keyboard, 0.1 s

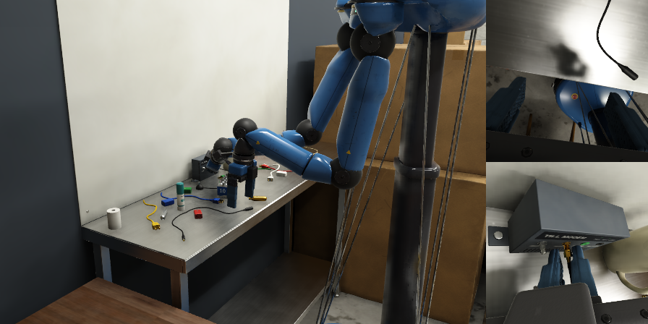R -130 556 1807, -26 57 78, 38 -68 62, 15. L -8 525 1371, -6 100 4, 52 0 85, 94. Base. Camera 606, 0 28 96, 100 0 0

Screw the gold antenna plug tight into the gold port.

R> x15
